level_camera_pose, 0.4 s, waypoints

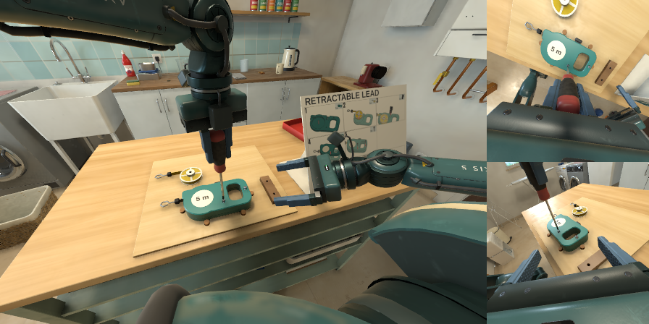R 93 291 285, -91 38 18, 20 1 98, 110. L -53 199 279, 0 100 0, 88 0 47, 29. Base. Camera 399, 0 62 78, 100 0 0
R523573321409538518520501598110 L487550320500600500588500547029 B500500500

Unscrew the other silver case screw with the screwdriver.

L487550320500600500591500460000 B499500500
